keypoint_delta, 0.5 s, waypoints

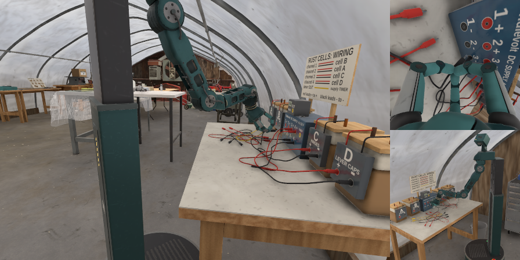R 399 252 986, 67 71 -23, 30 -54 -78, 1, tips 0 -10 138, 5 3 134, -9 5 138. Base. Camera 327, 1 25 97, 100 -2 0

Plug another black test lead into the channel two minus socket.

R535529506497497477491502483t500509493i492495494m512493490 B500500500
